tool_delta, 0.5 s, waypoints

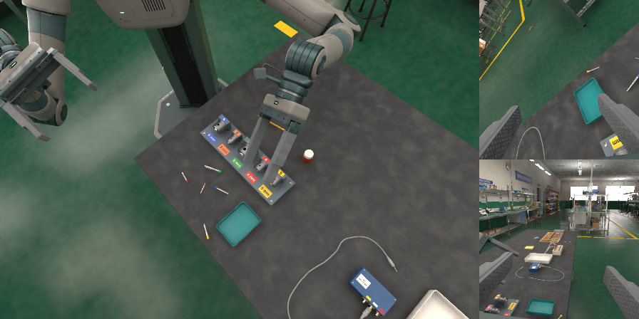R -391 429 313, 77 7 -64, -64 14 -75, 128. L -5 592 239, -42 53 -74, -40 62 68, 108. Camera 793, -8 91 40, 100 8 0

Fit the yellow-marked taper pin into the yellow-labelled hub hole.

R500500500500500500500 L530514625470479565440
